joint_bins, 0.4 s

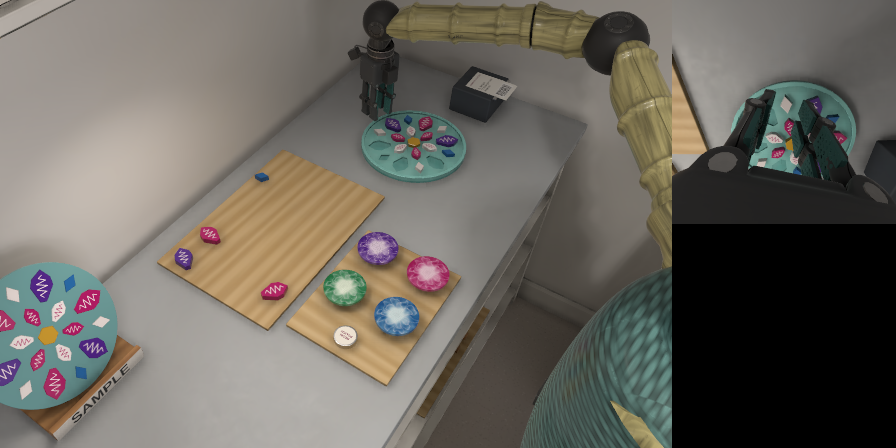R joints 110 47 59 71 108 80 29, 890 -460 894, 0 1 -100, -18 -98 -1, 33. Torso joints 541. Base. Camera 142 542 1823, 45 -51 -74, -75 -66 0

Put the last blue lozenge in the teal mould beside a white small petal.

123 103 134 122 132 129 105 63 128 128 128 128
